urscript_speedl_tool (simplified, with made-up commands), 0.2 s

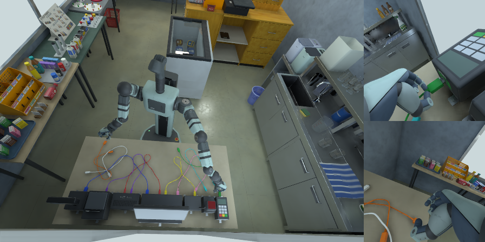R -461 1202 592, -11 91 -40, -96 0 28, 22, tips 13 15 90, 13 63 92, 5 37 62, -8 34 55. L 442 1298 245, -9 94 -33, -99 -10 -2, 0, tips 13 -30 91, 16 -44 92, 6 -38 53, -8 -36 48. Base. Camera 1336, 10 83 55, 99 -12 0

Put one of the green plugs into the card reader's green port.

right: speedl(in_tool([-0.001, 0.000, -0.001, 0.00, 0.00, 0.00]), a=5)
right: rq_move(183)
right: set_thumb([0.000, 0.000, 0.000])
right: set_index([0.000, 0.000, 0.000])
right: set_middle([0.000, 0.000, 0.000])
right: set_ring([0.000, 0.000, 0.000])
left: speedl(in_tool([0.012, 0.004, 0.006, -0.01, 0.30, 0.00]), a=5)
left: rq_move(255)
left: set_thumb([0.004, -0.009, -0.005])
left: set_index([0.002, 0.007, -0.006])
left: set_middle([0.000, 0.000, 0.000])
left: set_ring([0.000, 0.000, 0.000])
set_base([-0.001, 0.000, 0.00])
